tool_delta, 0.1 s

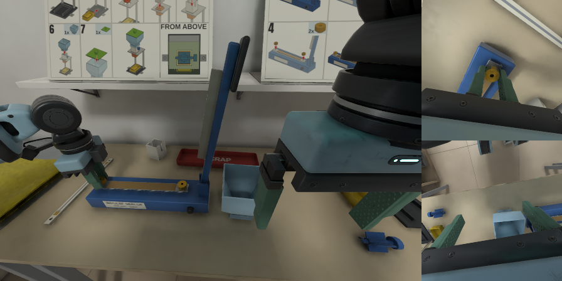R 119 164 90, 0 100 0, -100 0 0, 110. L -325 323 283, 0 100 1, -22 -1 98, 25. Base. Camera 1151, 0 54 84, 100 0 0

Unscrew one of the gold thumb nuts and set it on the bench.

R500500500 L502499499500500447475
